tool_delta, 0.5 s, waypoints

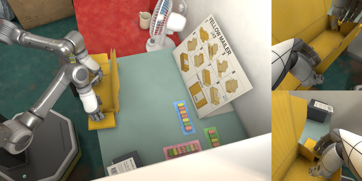R -124 991 408, 25 96 14, 17 10 -98, 48, tips 13 18 134, 25 84 136, 5 81 137, -13 80 133. L -202 1020 573, -23 93 -28, -95 -15 27, 35, tips 14 -23 134, 25 -75 136, 6 -72 133, -11 -67 129. Base. Camera 1823, 3 89 46, 100 -4 0

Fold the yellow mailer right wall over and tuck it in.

R500501500501501501501t500500500i500500500m501502499r501503499 L497503510497502499501t500499500i500501500m500495502r500496502 B500500500
